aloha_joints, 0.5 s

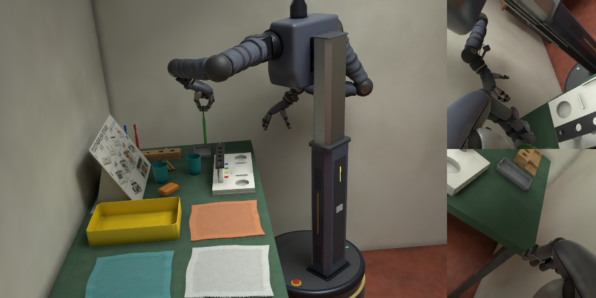R joints -21 29 -40 132 4 -61 4, 249 -60 78, 0 0 -100, 71 70 0, 96, tips 15 -12 123, 21 106 124, 4 106 125, -13 107 122, -28 104 102. L joints 88 114 -98 126 125 -80 -115, 246 383 296, 24 -11 -97, 41 91 0, 6, tips 14 -34 124, 23 -53 125, 6 -58 126, -10 -43 58, -21 -41 53. Torso joints 833. Base. Camera -1300 1572 906, 71 -59 -38, -66 -75 -7
[1.542, 1.998, -1.712, 2.190, 2.180, -1.394, -2.004, 0.06, 0.014, -0.034, 0.124, 0.023, -0.053, 0.125, 0.006, -0.058, 0.126, -0.010, -0.043, 0.058, -0.021, -0.041, 0.053, -0.366, 0.511, -0.701, 2.310, 0.072, -1.056, 0.078, 1.00, 0.015, -0.012, 0.123, 0.021, 0.106, 0.124, 0.004, 0.106, 0.125, -0.013, 0.107, 0.122, -0.028, 0.104, 0.102, 0.833, 0.000, 0.000, 0.000]

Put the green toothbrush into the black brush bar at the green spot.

[1.505, 2.060, -1.723, 2.293, 2.143, -1.480, -2.157, 0.00, 0.012, -0.041, 0.122, 0.023, -0.053, 0.125, 0.006, -0.052, 0.123, -0.011, -0.042, 0.058, -0.021, -0.041, 0.052, -0.367, 0.512, -0.701, 2.312, 0.072, -1.057, 0.078, 1.00, 0.015, -0.012, 0.123, 0.021, 0.106, 0.124, 0.004, 0.106, 0.125, -0.013, 0.107, 0.122, -0.028, 0.104, 0.102, 0.833, 0.000, 0.000, 0.000]
